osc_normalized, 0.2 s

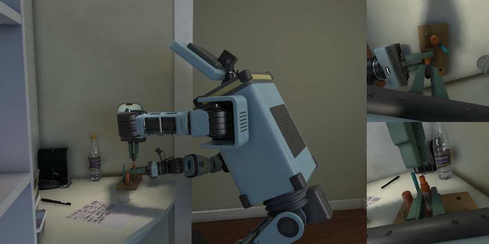R 581 71 68, 84 53 -9, 53 -85 0, 15. L 577 68 141, 0 0 -100, 99 17 0, 14. Base. Camera -380 1300 506, 48 -87 -13, -87 -49 0

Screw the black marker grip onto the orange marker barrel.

[0.000, 0.000, 0.000, 0.000, 0.000, 0.000, 0.99, 0.001, 0.008, -0.013, 0.000, 0.000, 0.000, 1.00, 0.000, 0.000, 0.000]
